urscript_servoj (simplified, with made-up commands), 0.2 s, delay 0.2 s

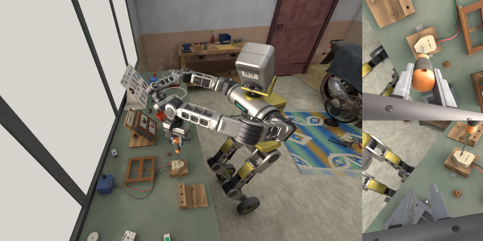R joints 104 40 -98 72 -35 92 94, 465 -139 216, -36 61 -71, 86 50 0, 23. L joints 117 15 -106 69 -63 93 91, 509 70 227, 0 0 -100, 65 -76 0, 30. Torso joints 329. Base. Camera 652 597 808, -23 -74 -63, -94 34 -5
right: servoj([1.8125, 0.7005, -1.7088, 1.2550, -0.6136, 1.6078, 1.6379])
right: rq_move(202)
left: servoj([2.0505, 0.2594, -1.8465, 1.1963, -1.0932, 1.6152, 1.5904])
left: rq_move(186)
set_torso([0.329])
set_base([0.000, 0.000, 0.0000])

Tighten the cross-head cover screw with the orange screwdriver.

right: servoj([1.8111, 0.6984, -1.7091, 1.2507, -0.6135, 1.6092, 1.6363])
left: servoj([2.0630, 0.2536, -1.8885, 1.2007, -1.0655, 1.5858, 1.9649])
left: rq_move(252)
set_base([0.000, 0.000, 0.0002])
